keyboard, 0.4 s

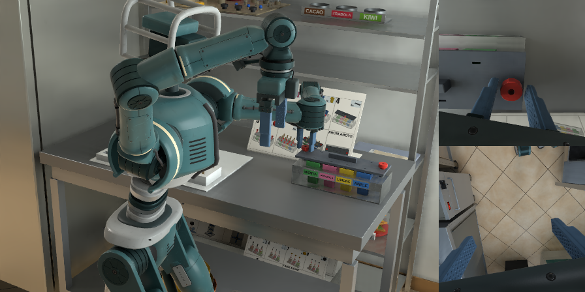R 120 438 1213, 0 100 0, 33 0 94, 110. L 323 805 2069, 0 100 0, -75 0 66, 39. Base. Camera 930, 1 36 93, 100 -2 0

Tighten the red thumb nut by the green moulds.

L> r1 q11 x14
